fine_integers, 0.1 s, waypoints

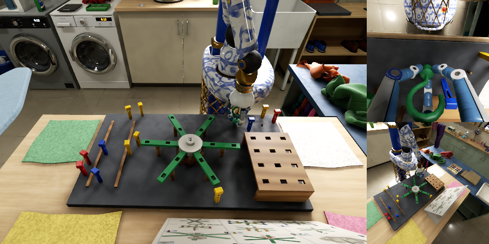R 351 -18 45, 0 1 -100, 47 88 0, 23, tips 0 -20 147, 15 9 146, -18 11 147. Base. Camera 965 -214 614, -73 -2 -69, -2 100 -1
35054,-1809,4469,-7648,-30421,-94,2317,0,-2046,14695,1481,874,14635,-1808,1087,14695,0,0,0

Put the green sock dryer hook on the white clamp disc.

35913,-2824,7449,-6045,-30777,-88,878,0,-1043,14293,281,74,14035,-523,199,14010,0,56,-1
